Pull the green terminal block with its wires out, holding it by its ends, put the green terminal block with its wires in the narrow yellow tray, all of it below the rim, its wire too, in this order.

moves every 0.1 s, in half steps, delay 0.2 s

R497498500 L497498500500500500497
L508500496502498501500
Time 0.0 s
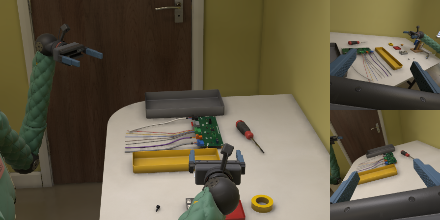C526 R528686562503507600600501496110e447712414 L430674706581507442442492419110e349790729

L525502491502494504489
R498496499 L546504483504490508500
L568508474506484512491
L584510467506480515500
L594512464505478516491e522444553
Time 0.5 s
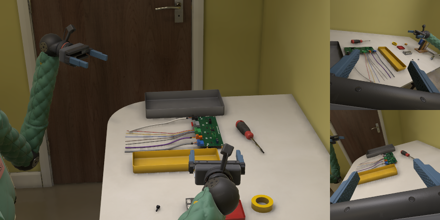C526 R528686562503507600600501496110e446712414 L438675704584512447447492415090e349787732

L597512464506478518500e535436555
L597512464508476516492e548428555
L598512462508476516500e561422552
L598512462506476518491e578422543
L595510463506478518500e583414540
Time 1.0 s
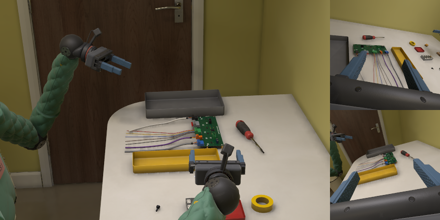C526 R528686562503507600600501497110e446712414 L464679694589529466467490406073e356771746

L590510466508478516500e603440512
L585510470508480516493e621466485
L579508470506482515500e618476473
L569506473506484512497
L548504481504488508500
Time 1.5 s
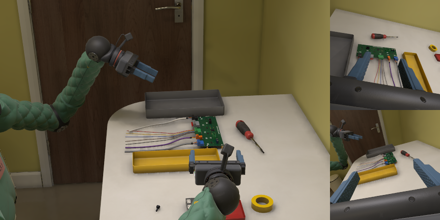C526 R528687562503507600600501497110e446712414 L490683685588545486487493401057e380754752

R496496502 L527500488504492505500
L508498496
hold
hold
R497496500 L499496502
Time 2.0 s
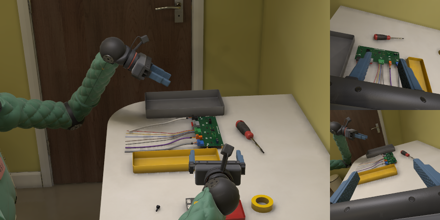C526 R528686562503507600600501496110e446712414 L499685681586550494496496400054e397749748

Le496494505
Le480470525
Le468450541
Le466442544
Le468442541
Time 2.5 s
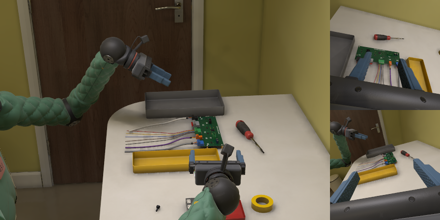C526 R528686562503507600600501497110e446712414 L500684681586550494496496400054e395746750

Le468442538
L497498500e469442534
Le472444529
Le475444526
Le477446523
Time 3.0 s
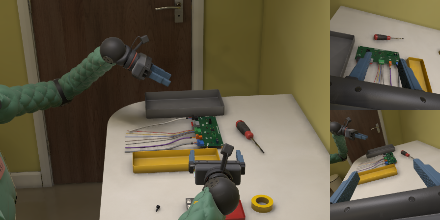C526 R528686562503507600600501496110e446712414 L500685681586550495496496400054e386729762

Le480448520
Le482452516
Le485454513
Le486456512
Le487456510
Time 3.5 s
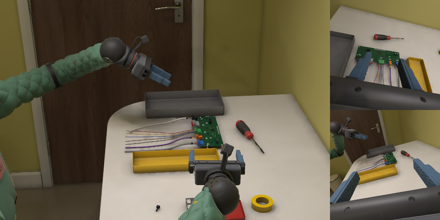C526 R528686562503507600600501496110e446712414 L500685681586550495496496400054e378714768

Le488456509
Le489458507
Le491460505
Le491462505
Le491464505
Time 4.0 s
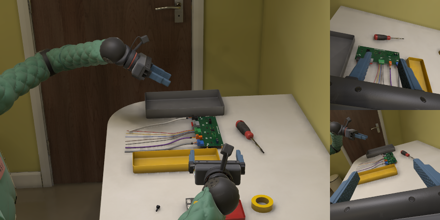C526 R528686562503507600600501496110e446712414 L500684681586550495496496400054e373701771

Le491466505
Le496468502
Re505504504 Le496470502
hold
hold
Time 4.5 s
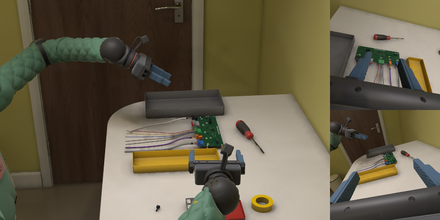C526 R528686562503507600600501496110e446712414 L500684681586550494496496400054e369690773

hold
L504514498499498502500
L515532494500496503495
L526556490502494504500
L534576486502492507491e554526486
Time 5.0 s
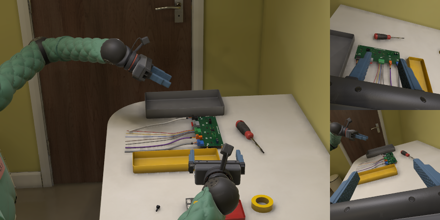C526 R528686562503507600600501496110e446712414 L500686681586551495496495400054e369688773

L539586485504490508500e562528482
L541592484504490508496e563534481
L537586485502490507500e561534477
L533578487504490505500e554538479
L524558488504494505500e545528482
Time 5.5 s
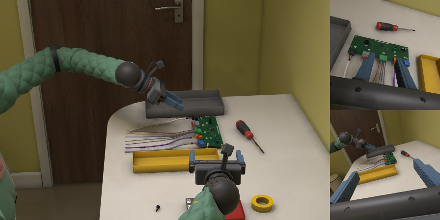C526 R528686562503507600600501497110e446712414 L511709677582557503505498400041e382695769

L516538492502496504500
L507516498
L500502500
hold
hold
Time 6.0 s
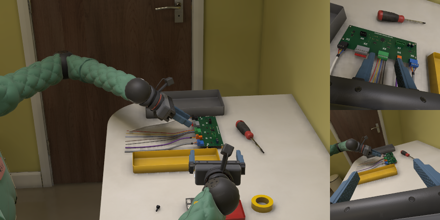C526 R528686562503507600600501496110e446712414 L516721675580559508510500400041e391701766

hold
hold
L497496500
L496494502
hold
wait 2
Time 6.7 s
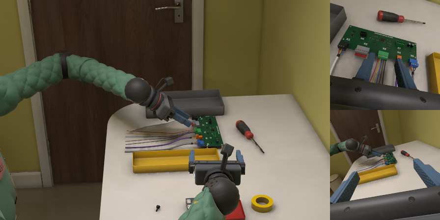C526 R528686562503507600600501496110e446712414 L516721675580559508510500400041e391701766

L503510502500502500500
L509520505500504500500
L514530505500506500500
L516532505498506499500
L515526504498504499500
L513518503
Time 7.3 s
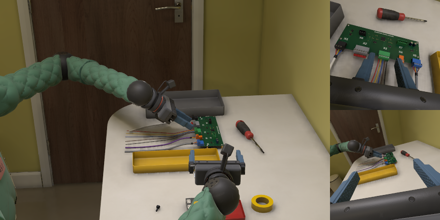C526 R528686562503507600600501496110e446712414 L518724675580559506508500400041e390703766

L512512501500502500500
L512510501
L506504502
hold
hold
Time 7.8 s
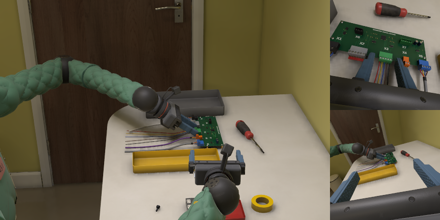C526 R528686562503507600600501496110e446712414 L522731676580559503504500400041e391705765

L497496500500500500460
Le507496498
hold
L499498502
hold
hold
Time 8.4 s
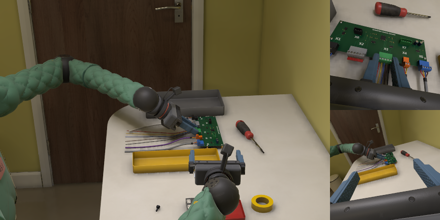C526 R528686562503507600600501496110e446712414 L523731676580559503504500400024e392705765

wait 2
L493498502
L486498502
L479498501
L474498500
L470498499
L470498499
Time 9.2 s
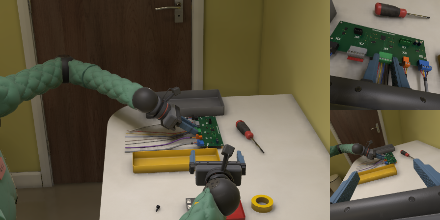C526 R528687562504507600600501496110e446712414 L522731676581558503504500400024e391705766

R497496500 L477496500
L494498501500500500500
R503500500
L500500500
hold
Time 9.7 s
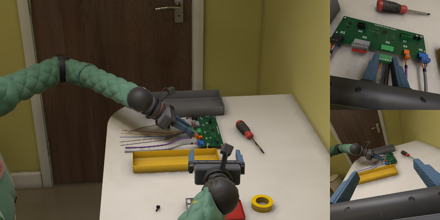C526 R528686562503507600600501496110e446712414 L518731676581559503504500400024e388705766

hold
hold
L497496500
hold
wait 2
L497490500
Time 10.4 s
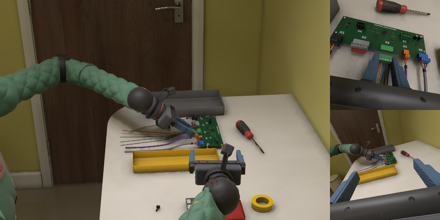C526 R528686562503507600600501496110e446712414 L518731676581559503504500400024e388705766

L497480498
L497466498
L498452496e511484499
L496434495e514476498
L496422495e518470496
L498406493e521464496
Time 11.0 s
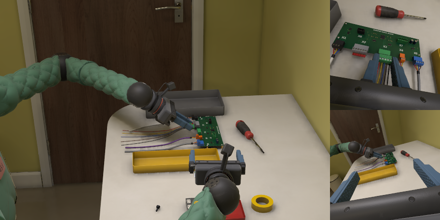C526 R528686562503507600600501496110e446712414 L518726675581559504504500400024e389702766

L497394490e526460492
L496390489e527460491
Re508502506 L496390489e531460489
L495398481e535464487
Re508506506 L493410469e542466482
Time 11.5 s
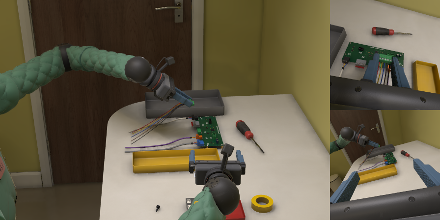C526 R528686562503507600600501496110e446711414 L517699673581559503504500400024e394691765

L492424455e547468478
L489442443e556472470
L485458428e563476465
L481470414
L481486407
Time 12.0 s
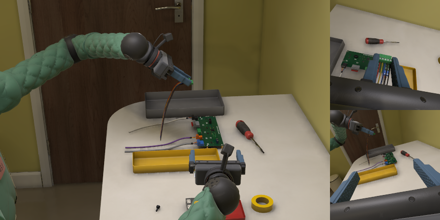C526 R528686562503507600600501496110e446711414 L516677663581559504504500400024e404681761

L481494404
L482498410
L483496424e561484451
L486496443
L488496457
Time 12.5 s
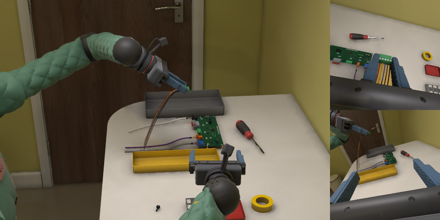C526 R528686562503507600600501497110e446711414 L511674637581559504504500400024e423676748

L491500473
L495498486
hold
hold
hold
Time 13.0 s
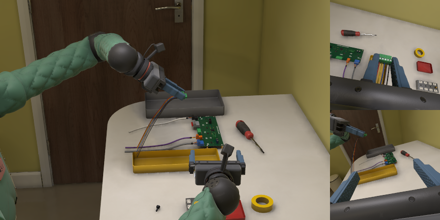C526 R528686562503507600600501496110e446711414 L509674627581559504504500400024e431673741

L497498500
hold
hold
L499498502
hold
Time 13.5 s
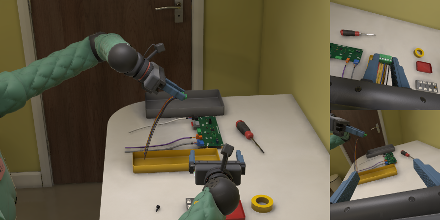C526 R528686562503507600600501496110e446711414 L509674626581559504504500400024e432673741

hold
hold
hold
hold
hold
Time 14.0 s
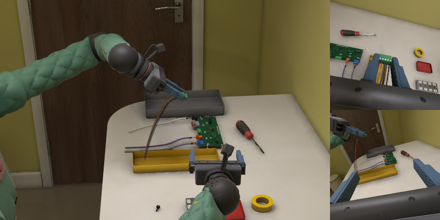C526 R528686562503507600600501496110e446711414 L510674626581559504504500400024e432674741

hold
hold
hold
hold
hold
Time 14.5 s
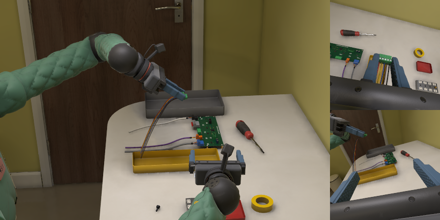C526 R528686562503507600600501497110e446711414 L510674626581559504504500400024e432674741

L502514501
L508532503
L515550504
L522560504
L533570506499500504500e508540493
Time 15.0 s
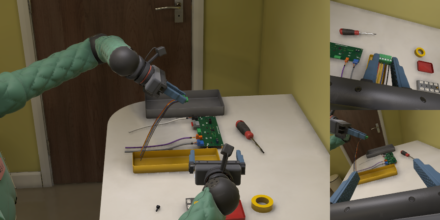C526 R528686562503507600600501496110e446711414 L511678626581559504504500400024e432676741

L545576507500500510500e509540495
L552582508500500510500e513544490
Re507506508 L552584508499500507500e511548489
L545584507499500507500e510550490
L538588507498500509500e510552487
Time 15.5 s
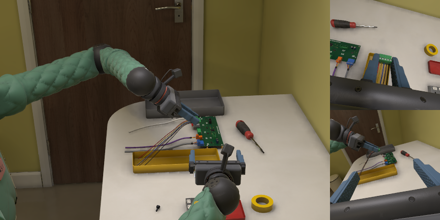C526 R528686562503507600600501496110e446711414 L522698628577564504505500400024e433686740

L531592506498500509500e507548491
L520586503499500507500
L513574503501500506500
L506554502500500503500
L500540503
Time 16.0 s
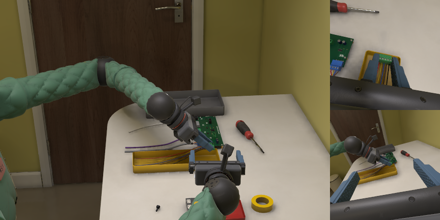C526 R528687562503507600600501496110e446712414 L532721629572569503505500400024e435698739

L499526502
L499510502
hold
L499498502
hold
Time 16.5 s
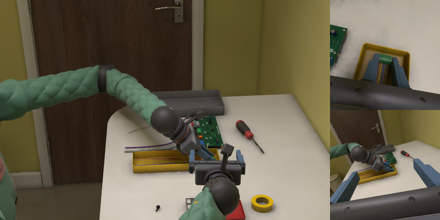C526 R528686562503507600600501496110e446712414 L533734629571571503505500400024e434704738

L499498502500500500510
hold
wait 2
L497496500
L492480501
L484460501e503480500
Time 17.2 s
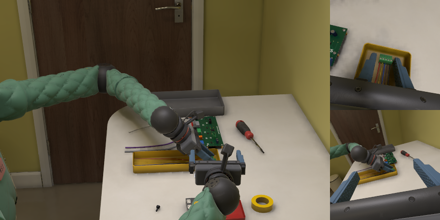C526 R528686562503507600600501496110e446712414 L533734629571571503505500400034e434704738

L473434499499500494500e498470506
L463416499500500490500e494466511
L456412498501500486500e493472509
L457416500501500483500e490478510
L464434500499500484500e491482508
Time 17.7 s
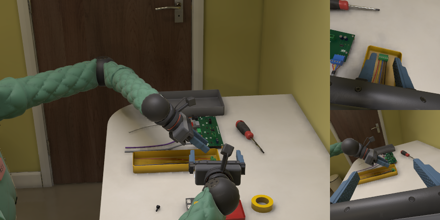C526 R528686562503507600600501496110e446712414 L528721629573568503505500400034e433698740

L474458500500500490500
L487478500
L496488502500500497500
hold
hold
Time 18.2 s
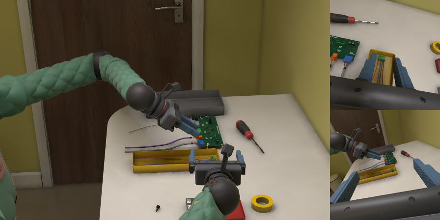C526 R528686562503507600600501496110e446711414 L520707629580560504505500400034e431692742

hold
hold
hold
hold
hold
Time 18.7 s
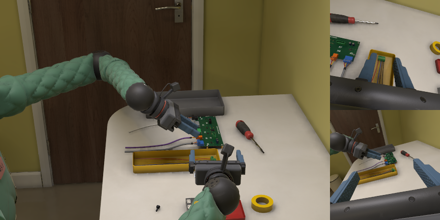C526 R528686562503507600600501497110e446711414 L520707629581559503505500400034e431692743

hold
hold
hold
hold
hold
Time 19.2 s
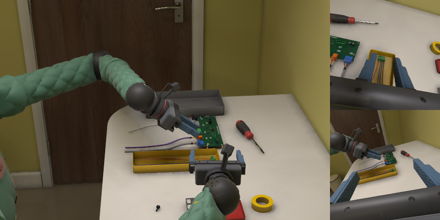C526 R528686562503507600600501496110e446711414 L520707629581559504505500400034e431692743

done
